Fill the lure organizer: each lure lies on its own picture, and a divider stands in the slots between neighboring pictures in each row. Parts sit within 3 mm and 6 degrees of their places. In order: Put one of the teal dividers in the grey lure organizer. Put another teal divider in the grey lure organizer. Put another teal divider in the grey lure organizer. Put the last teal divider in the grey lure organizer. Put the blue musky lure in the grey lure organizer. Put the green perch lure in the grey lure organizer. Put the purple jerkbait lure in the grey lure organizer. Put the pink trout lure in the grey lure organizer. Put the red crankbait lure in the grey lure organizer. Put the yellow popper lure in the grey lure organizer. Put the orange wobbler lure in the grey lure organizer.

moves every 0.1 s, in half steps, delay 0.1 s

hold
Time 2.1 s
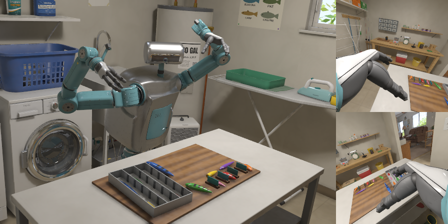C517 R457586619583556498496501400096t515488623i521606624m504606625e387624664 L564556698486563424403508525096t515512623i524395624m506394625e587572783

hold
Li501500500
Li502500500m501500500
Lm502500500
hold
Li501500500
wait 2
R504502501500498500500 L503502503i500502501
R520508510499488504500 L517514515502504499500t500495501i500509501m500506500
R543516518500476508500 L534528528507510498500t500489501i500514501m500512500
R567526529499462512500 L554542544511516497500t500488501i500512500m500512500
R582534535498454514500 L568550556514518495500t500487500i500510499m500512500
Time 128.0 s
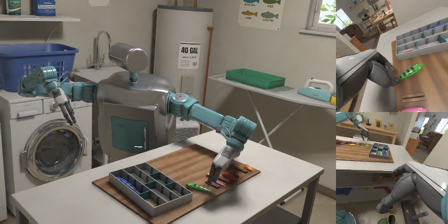C517 R405626617545588512526500403096t515488623i521606624m504606625e333615685 L549649533477597512545500589014t515473625i515433626m506456574e579627614

L489538501
L494540500
L498536499
L500526500
L500516500
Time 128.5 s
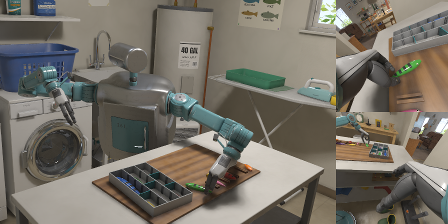C517 R405626617545588512526500403096t515488623i521606624m504606625e333615685 L548658533477597512545500589014t515473625i515433626m506456574e580630615

hold
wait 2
Lt500494500i500506500
hold
Lt500494500i500507500
Lt500494500i501507500
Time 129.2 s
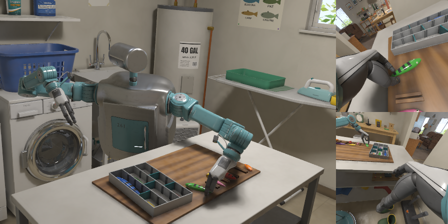C517 R405626617545588512526500403096t515488623i521606624m504606625e333615685 L548658533477597512545500589008t515470625i515438626m506457574e580630616

Lt500494500i501507500
Lt500494500i501507500
Lt500497499i500503499
Lt500493497i501507497m500500499
Lt501489496i502510496m500500497
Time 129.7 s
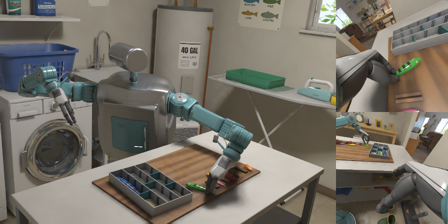C517 R405626617545588512526500403096t515488623i521606624m504606625e333615685 L548658533477597512545500589003t516468625i516444626m506456574e580630616

Lt501488496
Lt500489497m500500497
L499502498m500500497
Li501510496m500500497
Lm500500497
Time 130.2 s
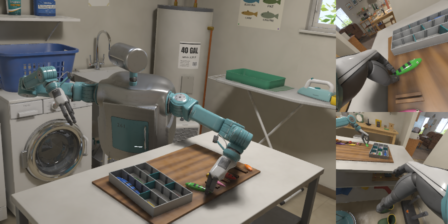C517 R405626617545588512526500403096t515488623i521606624m504606625e333615685 L547658533477597512545500589001t515466624i517444626m506456569e580630615

L500502500
Lm500500497
hold
hold
Lt501490497m500500497
hold
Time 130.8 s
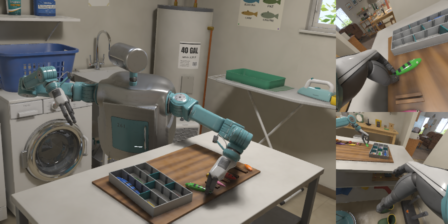C517 R405626617545588512526500403096t515488623i521606624m504606625e333615685 L547658533477597512545500589001t515466624i516444626m506456565e580630615

L500494500
L500478500m500499498
L500466500t500491498i501509497m500499499
L500464500t500494499i501506499m500499500
L500472500t500495499i501505499m500500502
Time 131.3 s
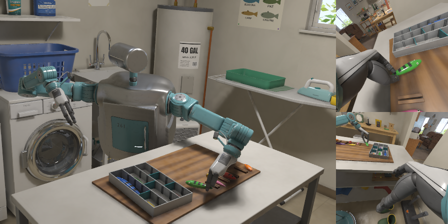C517 R405626617545588512526500403096t515488623i521606624m504606625e333615685 L548652533477597512545500589002t515466625i516443626m507455563e579629614

Lm500501503
Lm500501504
Li501506498
hold
L500502500
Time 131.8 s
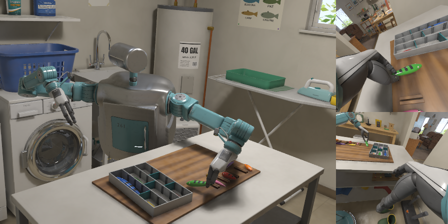C517 R405626617545588512526500403096t515488623i521606624m504606625e333615685 L548651533477597512545500589002t515466625i516443626m507456567e579628614

L500510500
L500522500e507500506
L500526500
L500524500
L500522500
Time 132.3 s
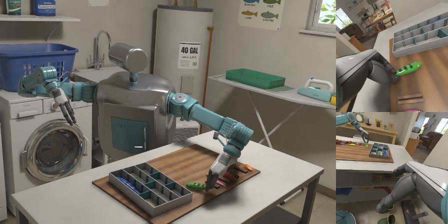C517 R405626617545588512526500403096t515488623i521606624m504606625e333615685 L548656533477597512545499589002t515466625i516443626m507456567e580629615

L500516500
L500510500
hold
hold
Lt501498499i500503499
Lt499500500i500500501
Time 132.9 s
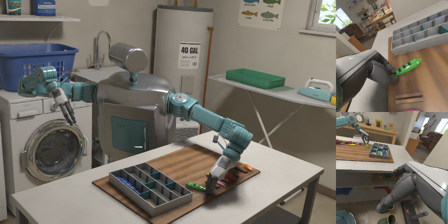C517 R405626617545588512526500403096t515488623i521606624m504606625e333615684 L548658533477597512545500589002t515466625i516443626m507456567e580630616

Lt500501500i500499500
Lt500502500i500498500
Lt500502500i500497499
Lt500503500i500497500
Lt500509500i499490499m500500502
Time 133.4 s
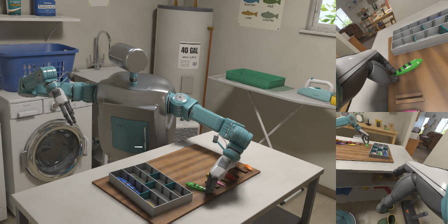C517 R405626617545588512526500403096t515488623i521606624m504606625e333615684 L548658533477597512545500589005t515468625i516441626m507456567e580630616

Lt500514499i499488499m500501504
Lt500514499i499489499
Lt500511499i499495500m500501504
Lt500502500m500500502
Lt500496501m500500502
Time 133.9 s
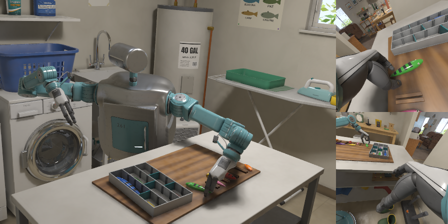C517 R405626617545588512526500403096t515488623i521606624m504606625e333615684 L548658533477597512545500589025t515484624i515429625m507457572e580630616

Lt500494501m500499502
hold
L500498500t500498500i500501500
L500494500t500498500i501500500
L498484499
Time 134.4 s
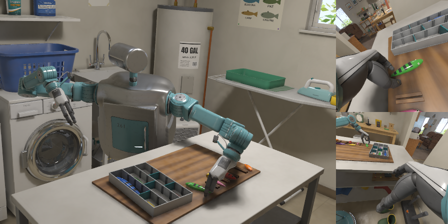C517 R405626617545588512526500403096t515488623i521606624m504606625e333615684 L548658533477597512545499589021t515478625i515429625m507456574e580629616

L498468499
L500460500
L500462500
L500474500i499500500
hold
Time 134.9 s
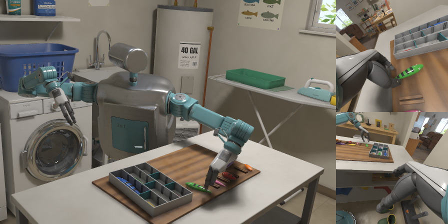C517 R405626617545588512526500403096t515488623i521606624m504606625e333615684 L547649533477597512545500589020t515477625i516429625m507456574e579627614

hold
hold
L485508508499502496500t500501500i500499500
L469516516496506493500
L459522522496508493500
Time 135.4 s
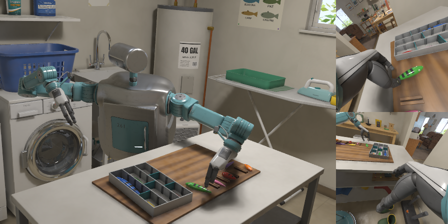C517 R405626617545588512526500403096t515488623i521606624m504606625e333615684 L544650534480597511547499589021t515478625i515428625m507456574e580628615

L458524524496508493500
L465526522496508493500
L475526516497506495500
L488522507
L496518501
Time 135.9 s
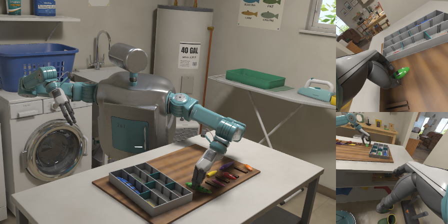C517 R405626617545588512526500403096t515488623i521606624m504606625e333615684 L537657539486598509551499586021t515478625i515428625m507456574e582630618

L500510500
hold
hold
hold
L500502500t500494500i500505500
hold
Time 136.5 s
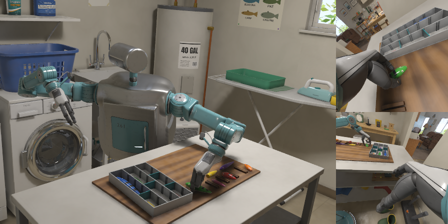C517 R405626617545588512526500403096t515488623i521606624m504606625e333615684 L537658539485598510551499586020t515478625i515429625m507456574e582630618

Li500505500
Lt500494500i500505500
Lt500494500i500505500
Li500506500
Lt500496499i501503499
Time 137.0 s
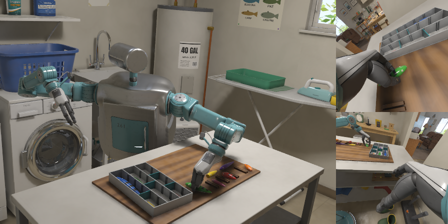C517 R405626617545588512526500403096t515488623i521606624m504606625e333615684 L537658539485598510551499586012t516472625i515435626m507456574e582630618

Lt500493498i501507498m500500498
Lt500491497i501508497m500500497
Lt500489497i501509498
L501500498m500500497
L500492500m500500497
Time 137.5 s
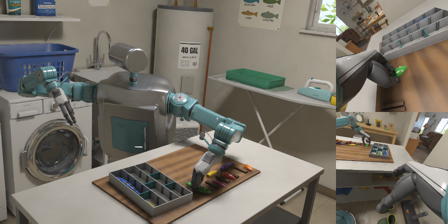C517 R405626617545588512526500403096t515488623i521606624m504606625e333615685 L537658539485598510551499586010t515471625i515436625m507456571e582630618

L498468499500502500500t501492498i501507498m500500497
L497446503498506499500t501495499i501504499m500500497
L494440515498522499500m500500497
L490450528500542500500i500504499m500500498
L486470536502556501500m499500500
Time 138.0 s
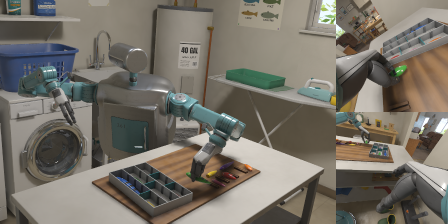C517 R405626617545588512526500403096t515488623i521606624m504606625e333615684 L536646542487599511564500577011t515471624i516436626m507456567e580627615

L485488541500562500500
L484498543500562500500e487496486
L484500543500562500500
L484500543500564500500t500494499i501506499
L484502543502564501500
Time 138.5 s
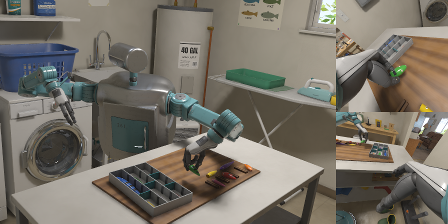C517 R405626617545588512526500403096t515488623i521606624m504606625e333615685 L532645554496599516597500524010t515471625i515435626m506456567e576627611

L484502543502562501500
L484500543501562498500t501493498i501507498
L484498543501564498500m500500499e482486483
L484500543500564500500t501492498i501508498m500500498e492470490
L484500543500562500500t501491498i501509498m501500497e494470492
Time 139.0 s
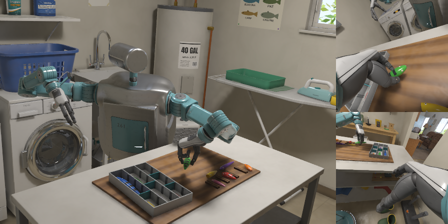C517 R405626617545588512526500403096t515488623i521606624m504606625e333615685 L528645565505599516596499472010t515471624i515436625m506456566e571625607

L484500543500562500500t501493499i501506499e492474492
L484500543502562501500t500495499i500504499m500499500e490470491
L483500545502562501500m500500502e495456496
L485498546500562500500m500500503e496446499
L485500546500562500500e492448498
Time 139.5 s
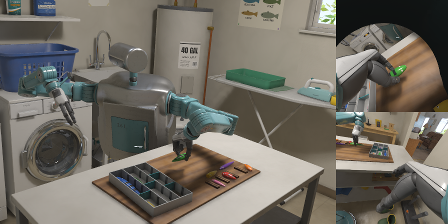C517 R405626617545588512526500403096t515488623i521606624m504606625e333615685 L524645577513599510565499424010t515471625i515435626m507456566e570615605

L485502546501562498500i501506499e488452497
L485500546501562498500t501495499i501505499e488454499
L485500546502564501500i501506499e484454498
L486500544502564501500i501505499e482458497
L486500544500562500500i501506499e480460497
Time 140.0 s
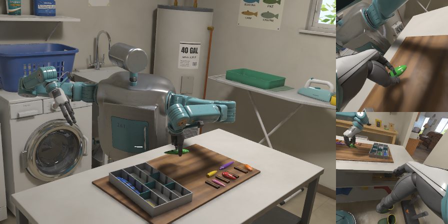C517 R405626617545588512526500403096t515488623i521606624m504606625e333615685 L520645589517598501507499400011t516471625i515435626m507456567e566602605

L488500544500562500500t501494498i501507498e483466495
L487500546500562500500t501493498i501508498m500500499e482470499
L487500546500562500500t501492498m500500498e482476497
L486500544500562500500t501491498i501508498m500500497e478470498
L486502542502560501500e474456503
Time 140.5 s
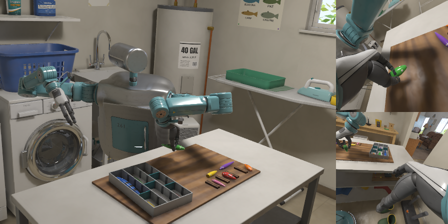C517 R405626617545588512526500403096t515488623i521606624m504606625e333615685 L517645600515598491456499410010t516471624i516436626m507456565e561594604

L489514539502554501500t500491498m500499498e469452506
L491526533500546500500e474460505
L495542519500528500500e479490494
L498552508e489510489
L500546500t501492498i501507498
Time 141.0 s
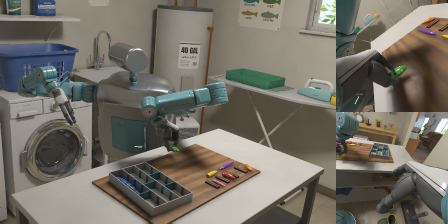C517 R405626617545588512526500403096t515488623i521606624m504606625e333615685 L515653607512598487429500430010t515471624i516436626m507455564e555588604

L500530500i501508498
L500514500i501507498
Lt501495499i500505499m500501501
L500500500i500504499m500501502
Lm500501503
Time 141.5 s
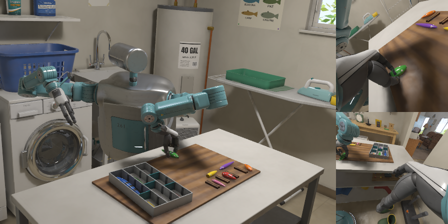C517 R405626617545588512526500403096t515488623i521606624m504606625e333615684 L515658607512598487429499429011t516471624i515436626m507456564e555590603

hold
Lt500498499i500503499m500500501
Lt500501500i500501500m500500498
Li500499500
Lt500501500i500498500
Lt500502500i500497500
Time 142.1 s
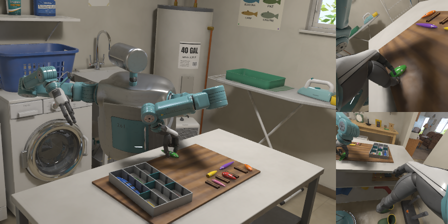C517 R405626617545588512526500403096t515488623i521606624m504606625e333615685 L515658607512598487429499429013t516473625i515434626m507456564e555590603

Lt500503500i500497500
Lt500503500i500496500m500500504
Lm500500506
Li500499500m499501507
Lm499500506
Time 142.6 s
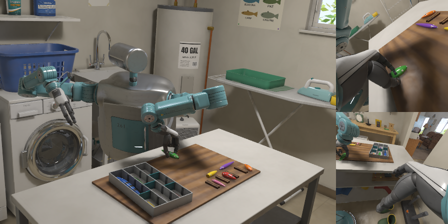C517 R405626617545588512526500403096t515488623i521606624m504606625e333615685 L515658607512598487429499429018t515476624i515430626m507457570e555590603

L495500505499500498500m500501503
L483496516497500497500m500500502
L474496526495500495500m500499502
L468498533493500494500
L466502532493500494500
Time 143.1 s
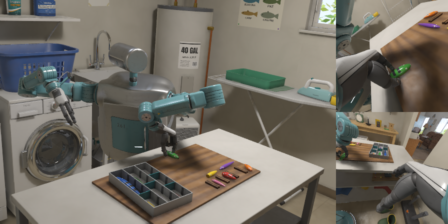C517 R405626617545588512526500403096t515488623i521606624m504606625e333615684 L511657611515597484429499429018t516476624i515430626m506457574e548588601

L474506526495500495500e455486492
L483508516
L494504509
hold
L500500500500500500500
